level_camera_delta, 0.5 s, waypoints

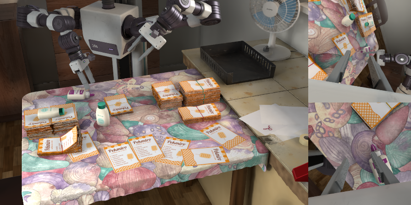R -319 860 1651, 34 93 -11, -17 -5 -98, 62. L -101 676 1553, -71 67 -23, -68 -56 47, 49. Camera 902, -1 50 86, 100 2 0

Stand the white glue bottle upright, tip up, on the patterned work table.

R432476464506486500514 L499500500499500500500
